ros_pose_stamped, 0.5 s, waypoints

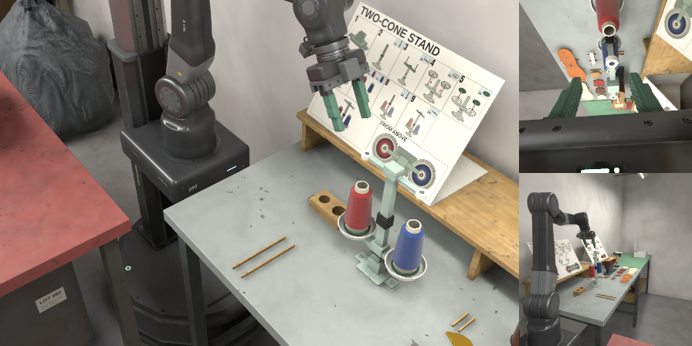R 601 47 1154, 51 -1 -86, 0 100 -1, 60. Base. Camera 1271 -694 1888, -59 46 -66, 61 79 -1
pose: {position: {x: 0.6013, y: 0.0473, z: 1.1539}, orientation: {x: 0.001, y: 0.965, z: -0.004, w: 0.262}}
gripper: {position: 0.0595}
base: {forward: 0.0000, left: 0.0000, turn_left: 0.000}

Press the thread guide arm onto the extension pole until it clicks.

finished: true
